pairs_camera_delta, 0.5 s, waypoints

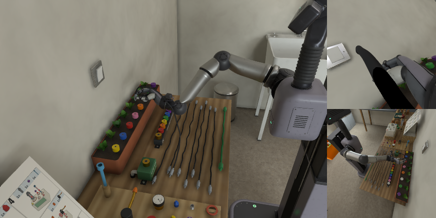R -121 -62 1139, -97 14 -18, -23 -74 63, 6, tips 12 26 105, 21 44 105, 7 45 106, -9 36 47. Base. Camera 808, -5 -83 -56

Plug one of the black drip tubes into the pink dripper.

position x=-15 y=+51 z=+61 rotation rx=-11.5 ry=+10.4 rz=+1.1 grip=-6 thumb thumb_x=+3 thumb_y=+24 thumb_z=-9 index index_x=-3 index_y=-9 index_z=-4 middle middle_x=-3 middle_y=-13 middle_z=-7 ring ring_x=+0 ring_y=+0 ring_z=+0 | base forward=+0 left=+0 turn_left=+0.0
